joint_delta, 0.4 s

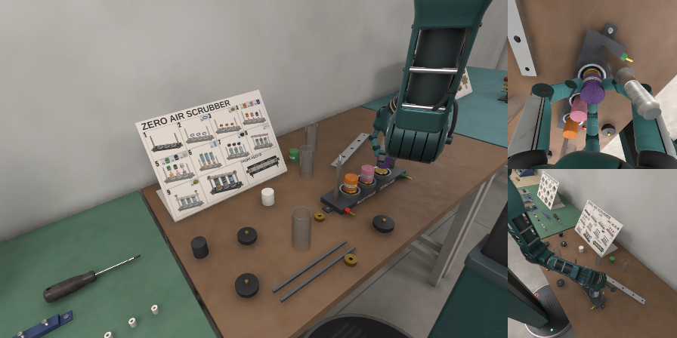R joints 65 1 99 33 -78 123, 280 -288 887, 0 0 -100, -99 15 0, 33, tips 0 -25 152, 22 13 151, -21 12 152. Torso joints 811. Base. Camera -113 436 1336, 72 -45 -53, -57 -82 -8

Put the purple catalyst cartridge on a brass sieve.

R498500490501511495485t500508497i492495497m509493496 B500500500
